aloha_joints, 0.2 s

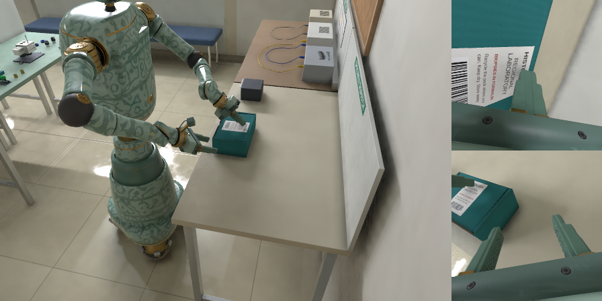R joints 98 67 -133 116 -30 -18 -61, 489 -244 158, 68 52 -52, 61 -79 0, 68. L joints 53 10 -74 85 31 -88 7, 570 7 102, 72 -2 -69, 69 -3 72, 0. Torso joints 379. Base. Camera 772 -1173 919, -18 75 -63, 98 22 -2
[0.927, 0.179, -1.289, 1.478, 0.536, -1.544, 0.129, 0.00, 1.712, 1.166, -2.329, 2.018, -0.516, -0.308, -1.067, 0.62, 0.379, 0.000, 0.000, 0.000]

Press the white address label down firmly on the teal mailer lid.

[0.929, 0.165, -1.306, 1.411, 0.506, -1.473, 0.113, 0.00, 1.711, 1.165, -2.329, 2.017, -0.516, -0.308, -1.067, 0.62, 0.379, 0.000, 0.000, 0.000]
